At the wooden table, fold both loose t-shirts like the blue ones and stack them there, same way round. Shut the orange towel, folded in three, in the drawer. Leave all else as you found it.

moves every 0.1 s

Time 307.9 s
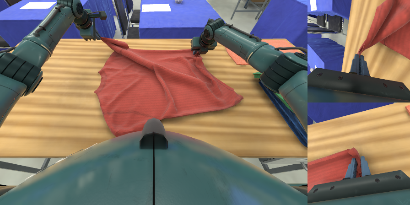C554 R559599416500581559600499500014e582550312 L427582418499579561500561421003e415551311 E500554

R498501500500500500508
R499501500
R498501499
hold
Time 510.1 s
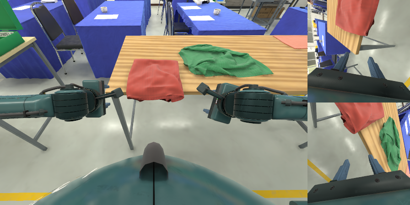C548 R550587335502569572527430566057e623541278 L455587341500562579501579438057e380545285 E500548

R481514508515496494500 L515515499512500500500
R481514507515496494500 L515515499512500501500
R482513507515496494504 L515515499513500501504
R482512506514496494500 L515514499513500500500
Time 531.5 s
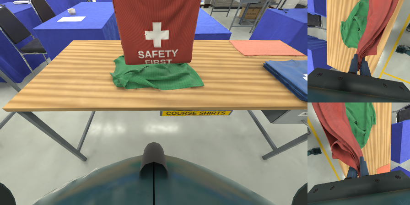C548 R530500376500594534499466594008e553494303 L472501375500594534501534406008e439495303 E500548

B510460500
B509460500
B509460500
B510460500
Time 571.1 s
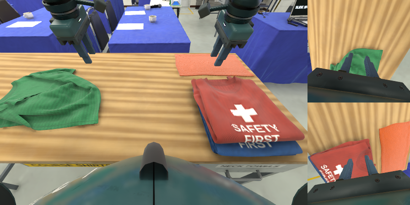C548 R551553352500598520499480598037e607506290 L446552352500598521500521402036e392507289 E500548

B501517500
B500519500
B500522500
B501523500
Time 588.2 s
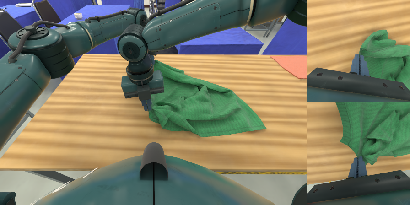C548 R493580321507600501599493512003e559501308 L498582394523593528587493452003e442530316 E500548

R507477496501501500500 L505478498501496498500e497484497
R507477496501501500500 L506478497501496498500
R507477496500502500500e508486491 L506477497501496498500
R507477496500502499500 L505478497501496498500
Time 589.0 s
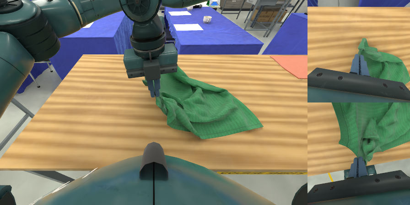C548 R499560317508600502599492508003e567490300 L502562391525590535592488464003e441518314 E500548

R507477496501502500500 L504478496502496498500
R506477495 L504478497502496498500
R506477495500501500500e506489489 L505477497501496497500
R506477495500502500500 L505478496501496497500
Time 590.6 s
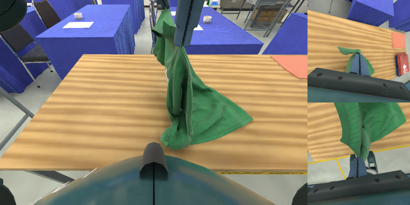C548 R509520306493600501600507501003e585481284 L510524383543581540590465475003e439504309 E500548

R505478494499501504500 L505477495500499494500
R504477495499501504500 L504477496500499494500
R505477496 L504477497501500495500
R505477496500500502500 L505477497501501495500
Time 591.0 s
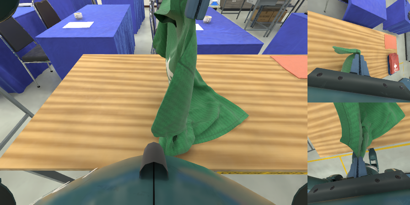C548 R512509304487599500599513499002e587479281 L512513381550577541587457476003e439501307 E500548

R504476496 L505477497501502494500e504492497
R504476497 L504477497501503494500e504492496
R504477497 L504476498502503495500e505494496
R504476497 L504476498502504495500e507495497
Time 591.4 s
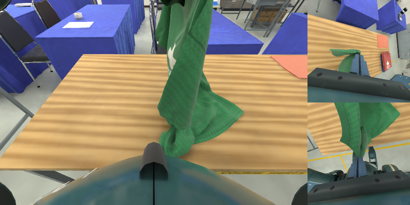C548 R514499302486599500599514500003e586477279 L514502380557572540582450472003e441498306 E500548

R504476497 L504476498502504494500
R504476498 L504476498502503494500
R504476498 L504475498502503495500
R504476498e491492492 L505475498502503495500
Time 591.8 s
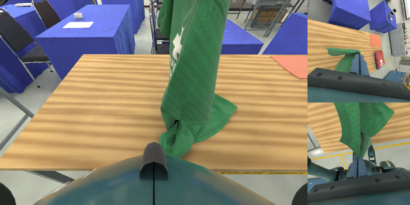C548 R516488301486599500599514500003e583475277 L516492379565566539576445466003e446495304 E500548

R504476498e489488487 L505475499502503494500
R503477499e487484478 L504476499502503495500
R502486499e491487481 L502486500501502497500
L502496500
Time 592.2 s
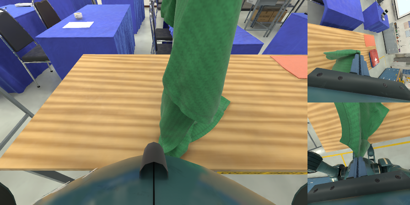C548 R517479300486599500599514500002e578469270 L517483379570561537571441462003e457492301 E500548

hold
L500500501
hold
hold
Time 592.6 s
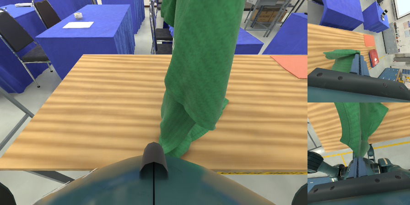C548 R517479300486599500599514500002e578469270 L518483379571560537571440462003e458492300 E500548

hold
hold
hold
hold
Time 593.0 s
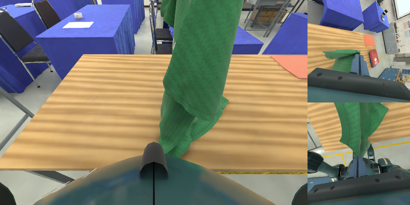C548 R517479300486599500599514500002e578469270 L518483379571560537571440462003e458492300 E500548

hold
R500497500 L500498500e497498501
R500493500e499493500 L500493500e497494501
R499488500e500488500 L500488500e498488500
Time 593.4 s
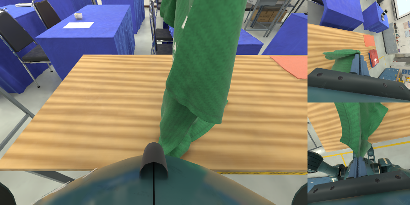C548 R517479300486599500599514500002e578469270 L517483379571560537571440462003e457492300 E500548

R500483500e500483500 L500483500e499483500
R500479500e500480500 L500478500e505479498
R500475500e497476496 L500474500e512476495
R500473499e494473491 L501472500e510475495
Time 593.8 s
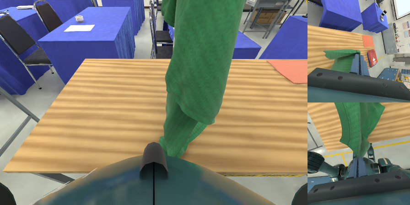C548 R517478300486599500599514500002e578468269 L517482379571560537571440462003e459492299 E500548

R500474499e496474493 L500473500e504476497
R500477500e499478499 L500476501e500478499
R500479501e501480502 L500479502e499479500
R500478500e500478499 L500477502e500478500
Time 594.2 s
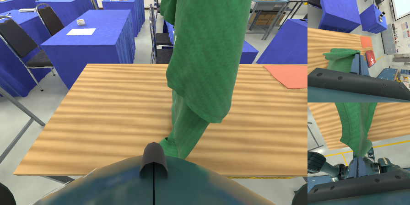C548 R517478300486599500599514500002e577468268 L517482379571560538571440462003e460491299 E500548

R500477499e499477498 L500476501e500478500
R500477499e500478500 L500476500e500478500
R500478500e501479502 L500478501e500478500
R500478501e500478500 L500477501e500478500
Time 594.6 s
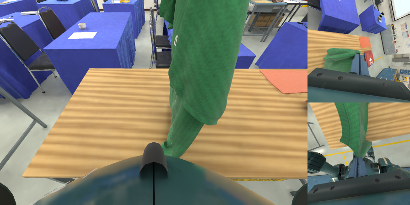C548 R517478300486599500599514500002e577468268 L517481379571560538571440462003e460491299 E500548

R500477500e499477498 L501476501e500478500
R500476499e499477498 L501476500e500478500
R500478500e500479501 L500477500e500478500
R500479500e501479502 L500478501e500478500
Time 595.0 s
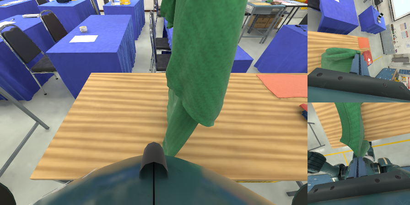C548 R517477300486599500599514500002e577467268 L517481379571560538571440462003e460491299 E500548

R500478500e500478500 L500477502e500478500
R500478500e501479502 L500478501e499479501
R500482500e504483508 L500481500e492480504
R500488500e505487506 L500487501e486486506
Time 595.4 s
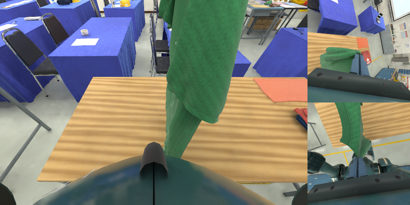C548 R517478300486599500599514500003e578468270 L517482379571560537571440462003e459492300 E500548

R500493501e502492501 L500494501e491493503
L500498500
hold
R500499499
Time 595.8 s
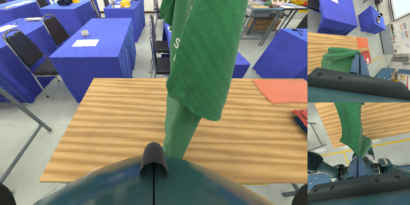C548 R517479300486599500599514500003e578469270 L517483379571560537571440462003e457492300 E500548

hold
hold
hold
hold
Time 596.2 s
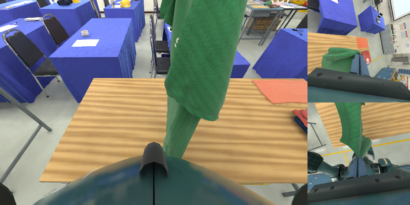C548 R517479300486599500599514500003e578469270 L517483379571560537571440462003e457492300 E500548

hold
hold
hold
hold
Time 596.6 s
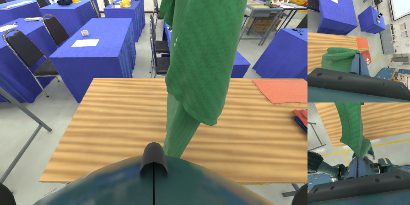C548 R517479300486599500599514500003e578469270 L517483379571560537571440462003e457492300 E500548

hold
hold
hold
hold
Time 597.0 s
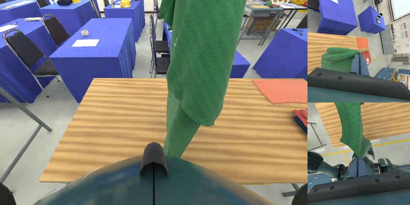C548 R517479300486599500599514500003e578469270 L517483379571560537571440462003e457492300 E500548

hold
hold
hold
hold
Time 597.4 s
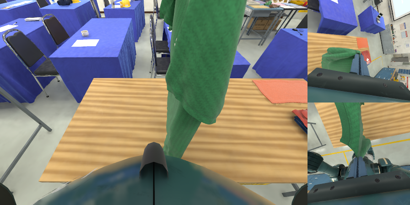C548 R517479300486599500599514500003e578469270 L517483379571560537571440462003e457492300 E500548

hold
hold
hold
hold
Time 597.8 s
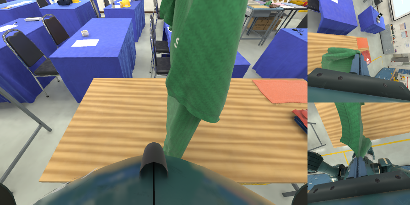C548 R517479300486599500599514500003e578469270 L517483379571560537571440462003e457492300 E500548

hold
hold
hold
hold
hold
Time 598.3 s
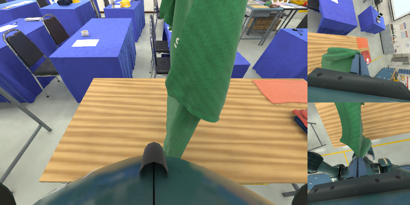C548 R517479300486599500599514500003e578469270 L517483379571560537571440462003e457492300 E500548

hold
hold
hold
hold
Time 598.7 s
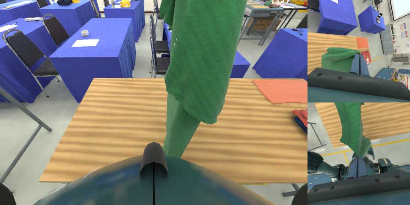C548 R517479300486599500599514500003e578469270 L517483379571560537571440462003e457492300 E500548

hold
hold
hold
hold
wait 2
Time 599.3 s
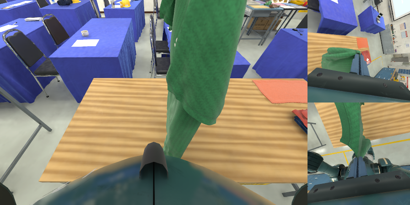C548 R517479300486599500599514500003e578469270 L517483379571560537571440462003e457492300 E500548

hold
hold
hold
hold
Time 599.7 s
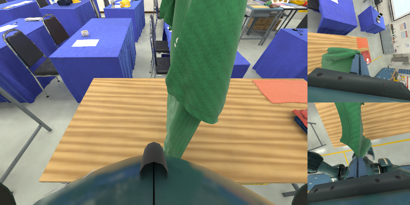C548 R517479300486599500599514500003e578469270 L517483379571560537571440462003e457492300 E500548

hold
hold
hold
hold
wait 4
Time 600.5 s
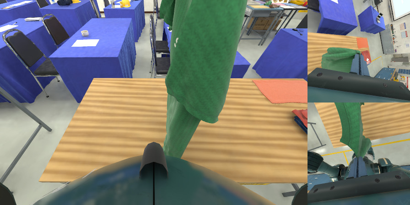C548 R517479300486599500599514500003e578469270 L517483379571560537571440462003e457492300 E500548

hold
hold
hold
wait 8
B500499500
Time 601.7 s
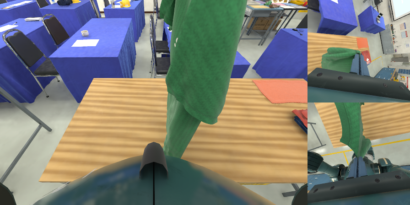C548 R517479300486599500599514500003e578469270 L517483379571560537571440462003e457492300 E500548

B500497500
B500494500
B500491500
B500487500
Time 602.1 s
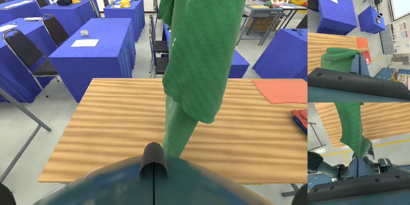C548 R517479300486599500599514500003e578469270 L517483379571560537571440462003e457492300 E500548

B500484500
B500482500
B500479499
B500477499
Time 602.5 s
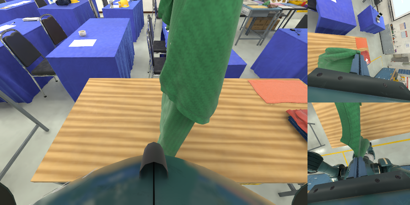C548 R517479300486599500599514500003e578469270 L517483379571560537571440462003e457492300 E500548

B500474500
B500472500
B501470500
B501468499
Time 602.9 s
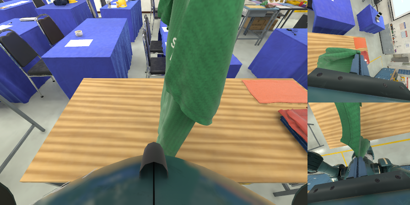C548 R517479300486599500599514500003e578469270 L517483379571560537571440462003e457492300 E500548

B500466499
B500465500
B500464500
B500463499
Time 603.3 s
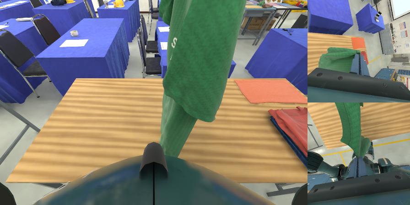C548 R517479300486599500599514500003e578469270 L517483379571560537571440462003e457492300 E500548

B500462499
B500461500
B500461500
B501461499
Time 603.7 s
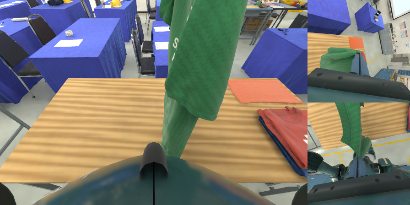C548 R517479300486599500599514500003e580469270 L517483379571560537571440462003e459492300 E500548

B501461499
B500462500
B500463500
B500463499
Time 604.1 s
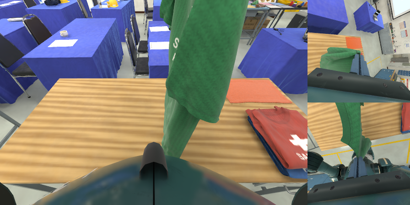C548 R517479300486599500599514500003e578469270 L517483379571560537571440462003e457492300 E500548

B500464499
B500466500
B500468500
B500470500
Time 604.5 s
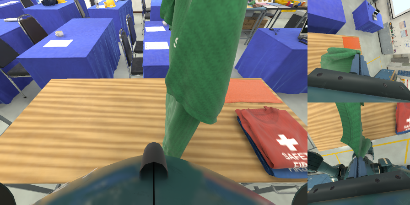C548 R517479300486599500599514500003e578469270 L517483379571560537571440462003e457492300 E500548

B501471500
B501473499
B500476499
B500479500
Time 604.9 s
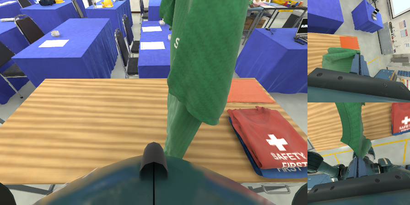C548 R517479300486599500599514500003e578469269 L517483379571560537571440462003e457492300 E500548

B500481500
B500484500
B500487500
B500490500
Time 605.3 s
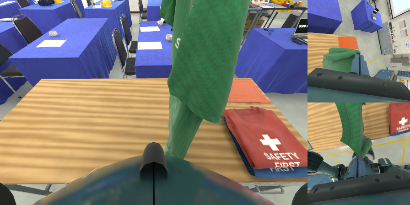C548 R517479300486599500599514500003e578469270 L517483379571560537571440462003e457492300 E500548

B500493500
B500496500
hold
hold
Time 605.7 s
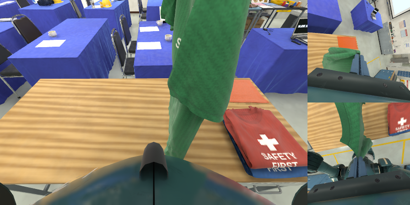C548 R517479300486599500599514500003e578469270 L517483379571560537571440462003e457492300 E500548

hold
hold
hold
hold
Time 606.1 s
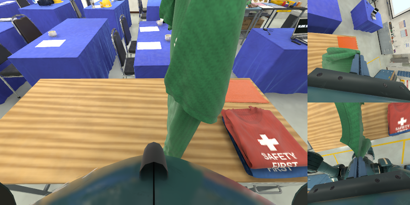C548 R517479300486599500599514500003e578469270 L517483379571560537571440462003e457492300 E500548

hold
hold
hold
hold
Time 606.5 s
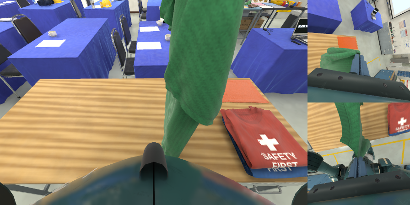C548 R517479300486599500599514500003e578469270 L517483379571560537571440462003e457492300 E500548

hold
hold
hold
hold
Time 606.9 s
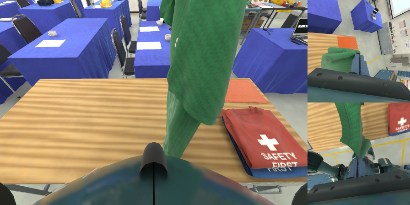C548 R517479300486599500599514500003e578469270 L517483379571560537571440462003e457492300 E500548

hold
hold
hold
hold
